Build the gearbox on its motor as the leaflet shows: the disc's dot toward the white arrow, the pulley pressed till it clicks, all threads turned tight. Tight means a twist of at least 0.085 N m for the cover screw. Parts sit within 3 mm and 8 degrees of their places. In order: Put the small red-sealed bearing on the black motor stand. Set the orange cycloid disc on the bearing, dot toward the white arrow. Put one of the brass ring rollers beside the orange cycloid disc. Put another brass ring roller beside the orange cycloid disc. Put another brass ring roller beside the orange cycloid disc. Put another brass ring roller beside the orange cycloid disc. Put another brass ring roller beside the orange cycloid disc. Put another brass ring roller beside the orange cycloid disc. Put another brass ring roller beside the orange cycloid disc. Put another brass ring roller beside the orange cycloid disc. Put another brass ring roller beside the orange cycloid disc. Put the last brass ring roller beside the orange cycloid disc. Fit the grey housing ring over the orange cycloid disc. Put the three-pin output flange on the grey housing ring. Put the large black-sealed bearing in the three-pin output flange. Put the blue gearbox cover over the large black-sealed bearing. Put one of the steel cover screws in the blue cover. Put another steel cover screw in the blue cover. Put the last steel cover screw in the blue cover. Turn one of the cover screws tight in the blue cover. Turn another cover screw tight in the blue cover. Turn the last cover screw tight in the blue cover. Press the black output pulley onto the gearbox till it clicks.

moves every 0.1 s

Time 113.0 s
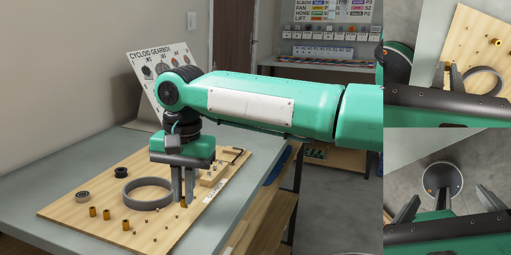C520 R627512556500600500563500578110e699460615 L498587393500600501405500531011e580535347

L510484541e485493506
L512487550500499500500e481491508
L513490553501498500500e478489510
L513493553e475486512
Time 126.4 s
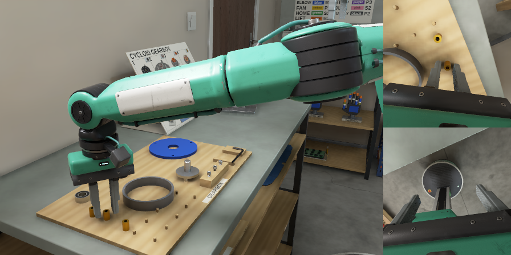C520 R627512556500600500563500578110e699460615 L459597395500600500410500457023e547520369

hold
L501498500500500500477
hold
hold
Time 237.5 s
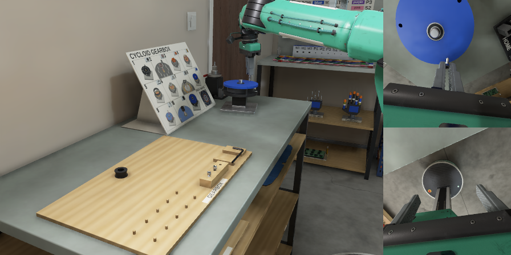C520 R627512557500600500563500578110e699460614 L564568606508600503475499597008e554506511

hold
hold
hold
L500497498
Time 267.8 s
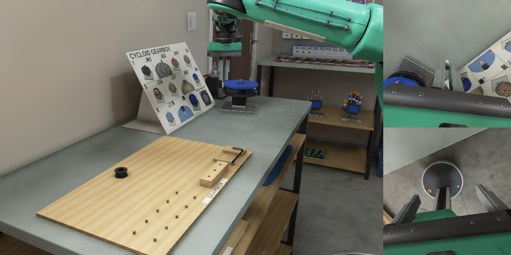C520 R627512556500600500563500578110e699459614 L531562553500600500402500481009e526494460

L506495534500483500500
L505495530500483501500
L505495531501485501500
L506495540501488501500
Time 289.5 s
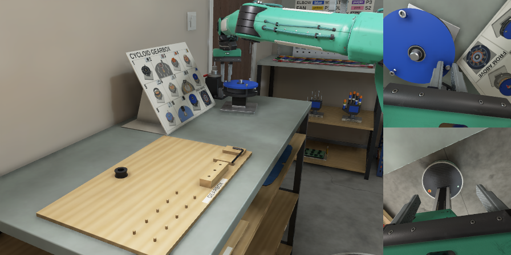C520 R627512557500600500563500578110e699459615 L538574599500600500400500493016e548512506

L499499498501441501500
L500499498500442500500
L500499498500441500500
L501499498500441500500
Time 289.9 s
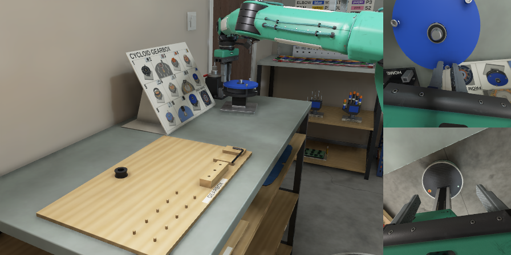C520 R627512557500600500563500578110e699459615 L538574599500600500443500418016e548510506

L501499498501441500500
L500498498501442500500
L500498498500441500500
L500499499500441500500e506495505
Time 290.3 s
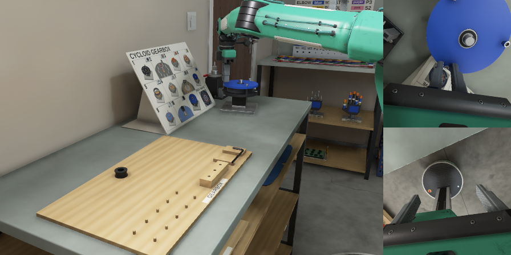C520 R627512557500600500563500578110e699459615 L538574599500600500527500404016e548509506

L500499499500441501500
L500498498500442501500
L501498498501441500500
L501499498501445500500
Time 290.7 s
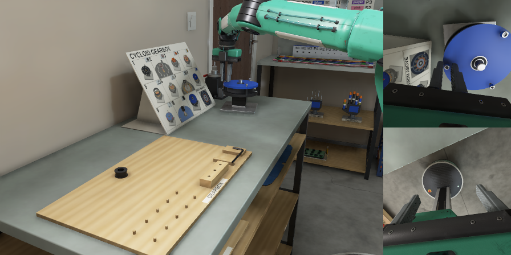C520 R627512557500600500563500578110e699459615 L538574599500600500591500459016e549506506

L500499498500466500500
L501499499500491500484
L501499498500522500500
L501500498500547500500
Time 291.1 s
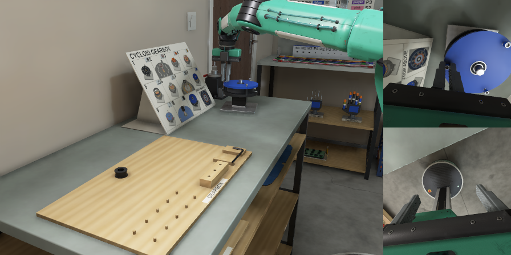C520 R627512557500600500563500578110e699459615 L538574599499600500590501456008e549506507

L501500498500559499500
L501500498499560499500
L501500498499559500500
L501500498500559500500
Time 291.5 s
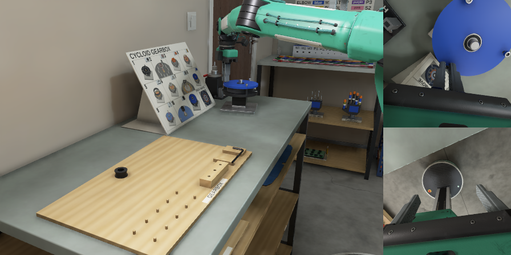C520 R627512557500600500563500578110e699459615 L538574599500600500522500402008e549508507

L501500498500559500500
L501500498500559500500
L501500498500560500500
L501500498500560499500
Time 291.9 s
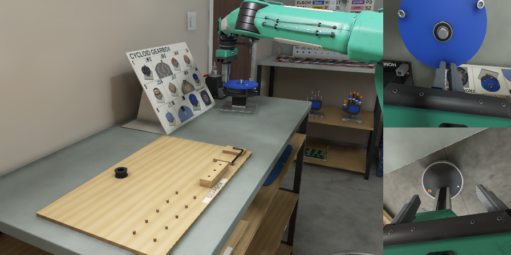C520 R627512557500600500563500578110e699459615 L538574599499600500438500421008e548510506

L501500498499558499500
L501500498499559500500
L501500498500559500500
L501500498500559499500
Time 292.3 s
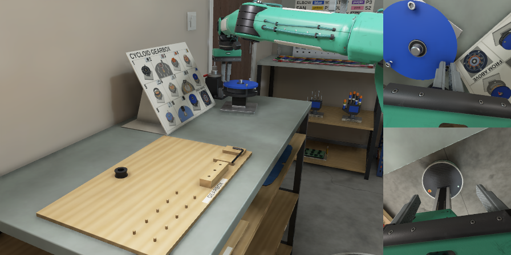C520 R627512557500600500563500578110e699459615 L537574599499600500400499498008e547511506

L501500498500559499500
L501500498500559500500
L501500498500559500500
L502500498499559500500
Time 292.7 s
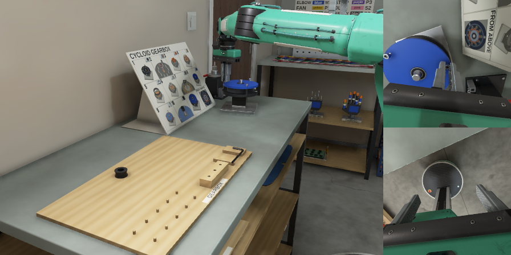C520 R627512557500600500563500578110e699459615 L537574599499600501435499576008e547513505

L502500498499559500500
L502500498499559499500
L502500498499558499500
L502500498499559499500
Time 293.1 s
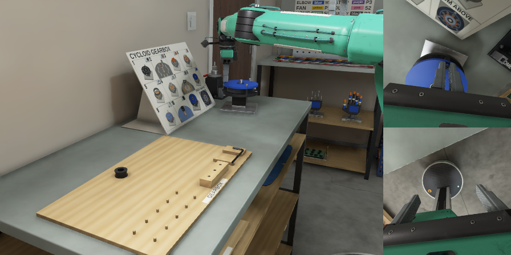C520 R627512557500600500563500578110e699459615 L537574599499600500518500598008e547514506

L502500498499560500500
L502500498499559500500
L502500498499559499500
L502500498499555499500e504501504
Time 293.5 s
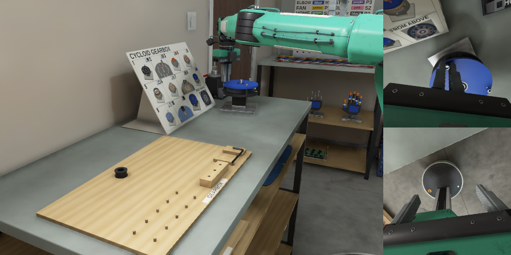C520 R627512557500600500563500578110e699459615 L537574599500600500587500549008e547515506

L502500498500534500500
L502500498500513500500
hold
hold
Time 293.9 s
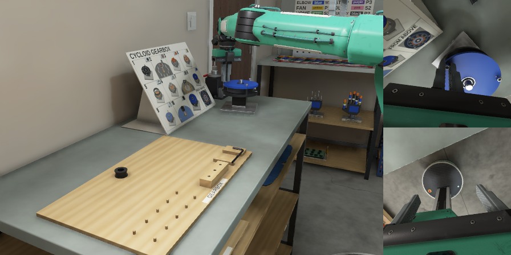C520 R627512557500600500563500578110e699460614 L537574599499600500595501530008e547514506

L502500498500475499510
L502500498500450499508
L501500498500441500500
L500500498500441500500
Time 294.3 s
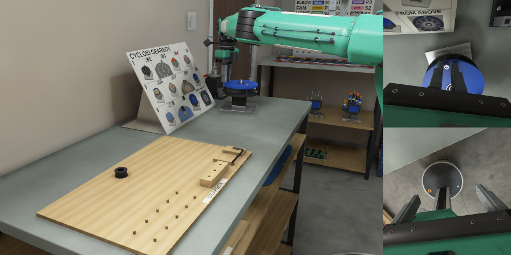C520 R627512557500600500563500578110e699460614 L538574599500600500555500584016e547514506

L500499498501441500500
L500499498501440500500
L500499498501440500500
L500499498500441500500
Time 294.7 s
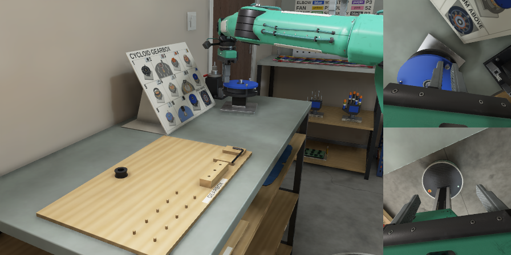C520 R627512557500600500563500578110e699460614 L538574599500600500470500595016e547514506

L500498498500442500500
L501498499500441500500
L500499498501441501500
L500499498501441501500
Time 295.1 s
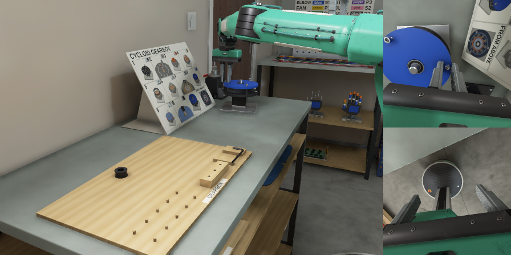C520 R627512557500600500563500578110e699460614 L538574599500600500407500537016e547513506

L500499498501441500500
L501499499501441500500e503497504
L500499499500441500500
L500498498500441500500
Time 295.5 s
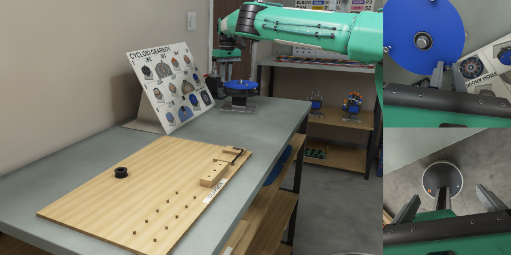C520 R627512557500600500562500578110e699459615 L538574599500600500413500451016e548511506

L501499497500441500500
L500499498501441500500
L500499499501442500500
L500499498500441500500
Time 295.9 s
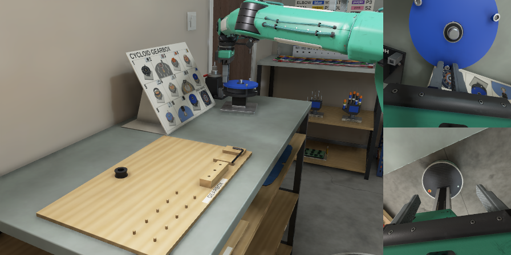C520 R627512557500600500563500578110e699459615 L538574599500600500482500402016e548510506

L501499498500441500500
L501498499500441501500e505496504
L500498499500441501500
L500499498501441500500
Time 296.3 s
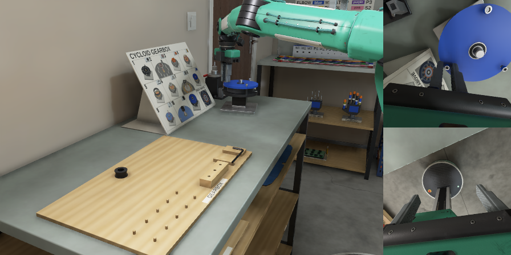C520 R627512557500600500563500578110e699459615 L538574599499600500566500424016e549508507

L500499498501441500500
L500499498500446500500
L501499498500466500500
L501499498500492500484
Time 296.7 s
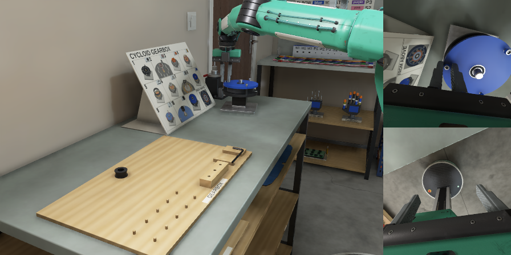C520 R627512557500600500563500578110e699459615 L538574599500600500597500477014e549507507

L500498498500523500500
L501499498500547499500
L501499498500557499500
L501499498500559500500
